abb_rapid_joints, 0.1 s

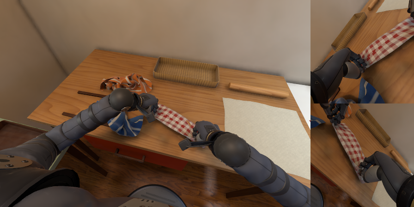R joints 28 34 -56 141 14 -100 56, 373 -85 902, 1 0 -100, 97 22 1, 0, tips 17 47 120, 23 58 126, 4 54 123, -12 51 121, -27 53 109. L joints 22 37 -36 130 29 -83 29, 447 126 901, 4 -2 -100, -91 42 -4, 0, tips 16 -47 121, 23 -57 125, 4 -54 124, -13 -51 122, -27 -52 109. Torso joints 704. Base. Head 15 52. Camera 123 19 1409, 60 16 -79, 26 -97 0
T_ROB_R: MoveAbsJ [28.1,33.9,-56.2,141.1,14.3,-100.4,55.7], vmax, fine, tool0;
T_ROB_R: g_MoveTo 0.0;
T_ROB_R: Set_thumb [17.2,47.1,120.5];
T_ROB_R: Set_index [22.5,57.9,125.5];
T_ROB_R: Set_middle [3.8,54.0,123.5];
T_ROB_R: Set_ring [-12.2,51.2,121.4];
T_ROB_R: Set_little [-27.4,53.1,109.2];
T_ROB_L: MoveAbsJ [22.2,37.5,-36.2,130.4,29.4,-82.9,29.3], vmax, fine, tool0;
T_ROB_L: g_MoveTo 0.0;
T_ROB_L: Set_thumb [16.3,-46.8,121.1];
T_ROB_L: Set_index [23.1,-56.7,125.5];
T_ROB_L: Set_middle [4.1,-53.8,123.8];
T_ROB_L: Set_ring [-12.9,-50.8,122.0];
T_ROB_L: Set_little [-27.3,-52.2,109.4];
Set_torso [704.3];
Set_base [0.0,0.0,0.0];
Set_head [14.9,52.0];

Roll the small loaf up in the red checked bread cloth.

T_ROB_R: MoveAbsJ [27.4,34.3,-56.6,140.6,13.5,-99.2,55.7], vmax, fine, tool0;
T_ROB_R: Set_thumb [18.6,62.2,113.1];
T_ROB_R: Set_index [19.6,41.9,119.3];
T_ROB_R: Set_middle [4.4,50.7,121.9];
T_ROB_R: Set_ring [-12.2,51.1,121.4];
T_ROB_R: Set_little [-27.3,53.0,109.2];
T_ROB_L: MoveAbsJ [21.6,37.6,-36.4,130.2,28.9,-82.2,29.3], vmax, fine, tool0;
T_ROB_L: Set_thumb [18.5,-64.5,112.1];
T_ROB_L: Set_index [20.2,-41.8,119.2];
T_ROB_L: Set_middle [4.8,-50.1,121.5];
T_ROB_L: Set_ring [-12.9,-50.7,122.0];
T_ROB_L: Set_little [-27.3,-52.1,109.4];
